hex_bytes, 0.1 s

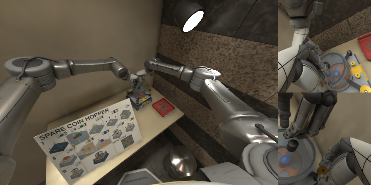R 8 525 655, 0 100 0, -96 0 27, 17, tips 16 34 134, 25 69 136, 6 67 135, -11 63 131. L -34 481 542, 0 100 0, -59 0 -81, 9, tips 16 -38 134, 24 -63 135, 6 -63 135, -11 -64 132. Base. Head -10 44. Camera 649, 0 70 72, 100 0 0

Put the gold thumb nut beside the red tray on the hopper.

800800800800800800F95800800800800800800800800800800800800800800800800800800E86800800800800800800800800800800800800800800800800800
